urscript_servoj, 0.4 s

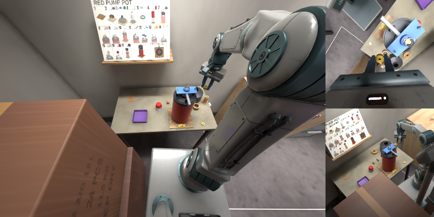R joints 26 6 16 110 -1 64 -149, 460 -71 1092, 0 1 -100, 64 77 1, 24. Torso joints 511. Base. Head 2 54. Camera -5 153 1512, 58 2 -81, 4 -100 0
servoj([0.4480, 0.1045, 0.2871, 1.9281, -0.0241, 1.1133, -2.6020])
rq_move(200)
set_torso([0.511])
set_base([0.000, 0.000, 0.0000])
set_head([0.0382, 0.9477])

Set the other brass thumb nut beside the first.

servoj([0.4679, 0.1441, 0.1696, 2.0976, -0.0271, 0.9047, -1.9587])
rq_move(214)
set_base([0.000, 0.000, 0.0001])
